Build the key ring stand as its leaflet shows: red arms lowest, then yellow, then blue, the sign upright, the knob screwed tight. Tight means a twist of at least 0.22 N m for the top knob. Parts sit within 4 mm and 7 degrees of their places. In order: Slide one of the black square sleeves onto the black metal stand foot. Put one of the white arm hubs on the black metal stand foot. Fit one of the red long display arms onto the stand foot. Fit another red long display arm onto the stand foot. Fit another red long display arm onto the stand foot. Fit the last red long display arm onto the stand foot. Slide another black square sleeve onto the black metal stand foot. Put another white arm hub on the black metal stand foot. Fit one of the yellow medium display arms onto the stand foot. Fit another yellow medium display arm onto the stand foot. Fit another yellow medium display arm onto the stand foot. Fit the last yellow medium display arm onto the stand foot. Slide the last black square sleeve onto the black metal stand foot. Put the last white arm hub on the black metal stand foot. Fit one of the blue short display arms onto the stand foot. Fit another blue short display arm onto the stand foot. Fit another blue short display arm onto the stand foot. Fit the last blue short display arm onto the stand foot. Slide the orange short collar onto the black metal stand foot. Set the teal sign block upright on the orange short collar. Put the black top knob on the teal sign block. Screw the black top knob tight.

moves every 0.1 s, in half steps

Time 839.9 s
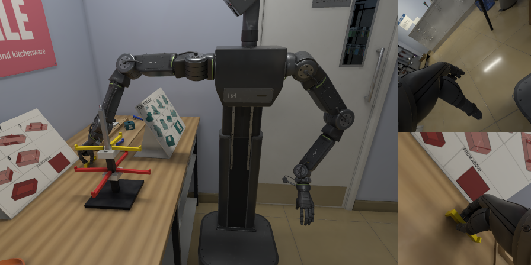C524 R369643492500600506400500496009t513527605i518550606m503549606r492534556l482533550e424538521 L616702465500600500509500600081t513510603i518411604m503410605r489410602l476412586e655594498

Rt500507498i500494498m500494497
Rt500509497i500494497
Rt501511497i500494497m500495497
Rt501513496i500494497m500495497
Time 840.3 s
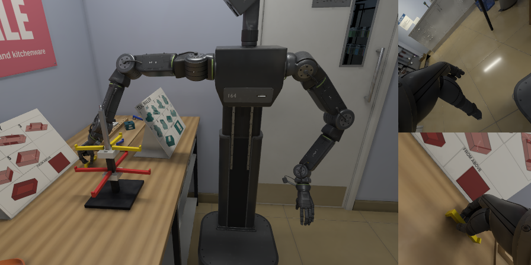C524 R369643492500600506400500496008t513527605i518548605m503547605r492534556l482533550e424538521 L616702465500600500509500600081t513510603i518411604m503410605r489410602l476412586e655594498

hold
hold
R502480500
R502462500
R500448500498494500500
